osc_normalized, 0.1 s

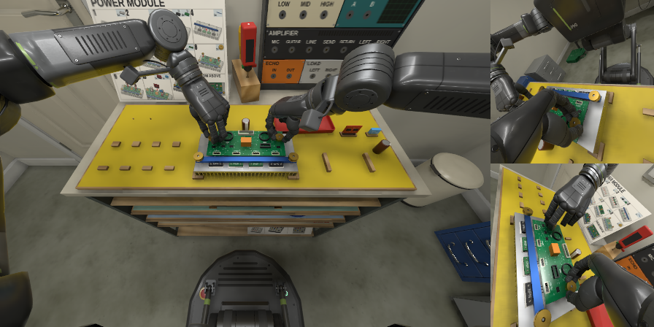R 480 -92 73, -1 0 -100, 69 72 0, 14, tips 9 32 124, 24 57 124, 8 64 125, -10 41 57, -22 41 52. L 483 90 73, 0 -1 -100, 69 72 -1, 14, tips 20 -32 124, 23 -60 125, 6 -61 124, -9 -41 57, -21 -41 52. Base. Head 0 45. Camera 181 0 409, 54 0 -84, 0 -100 0

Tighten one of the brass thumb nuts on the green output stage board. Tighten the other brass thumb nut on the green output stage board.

[0.000, -0.004, -0.001, 0.003, 0.006, -0.093, 0.99, 0.000, 0.000, 0.000, 0.000, 0.000, 0.000, 0.000, 0.000, 0.000, 0.000, 0.000, 0.000, 0.000, 0.000, 0.000, 0.000, 0.000, 0.000, 0.013, 0.001, -0.088, 0.99, 0.000, 0.000, 0.000, 0.000, 0.000, 0.000, 0.000, 0.000, 0.000, 0.000, 0.000, 0.000, 0.000, 0.000, 0.000, 0.000, 0.000, 0.000, 0.000, 0.000]
